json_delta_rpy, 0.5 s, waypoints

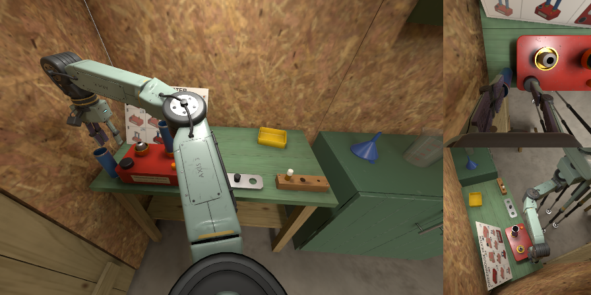R 652 456 978, 0 0 -100, 1 -100 0, 51. Base. Head 5 43. Camera 239 7 1353, 73 6 -68, 9 -100 0

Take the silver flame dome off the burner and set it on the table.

{"arm": {"position": {"x": 44.6, "y": -71.2, "z": -12.5}, "rotation": {"roll": -0.2, "pitch": 0.2, "yaw": -0.1}}}
